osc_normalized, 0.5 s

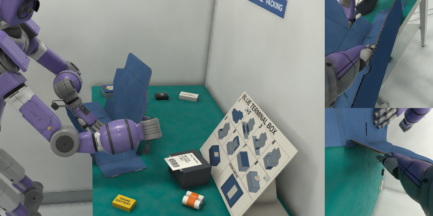R 614 -93 878, 67 48 -57, -57 82 2, 36, tips 48 97 88, 26 142 99, 5 154 102, -18 145 98. L 326 0 823, -7 15 -99, -89 43 13, 29, tips 56 -104 74, 26 -143 97, 7 -153 103, -18 -144 98. Base. Camera 337 -1369 1646, 20 87 -45, 98 -19 6

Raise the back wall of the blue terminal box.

[-0.057, 0.019, 0.104, -0.014, -0.189, 0.108, 0.26, 0.000, 0.000, 0.000, 0.000, 0.000, 0.000, 0.000, 0.000, 0.000, 0.000, 0.000, 0.000, 0.000, 0.000, -0.002, 0.000, 0.000, 0.000, 0.71, 0.000, 0.000, 0.000, 0.000, 0.000, 0.000, -0.006, -0.002, -0.002, 0.000, 0.000, 0.000, 0.000, 0.000, 0.000]
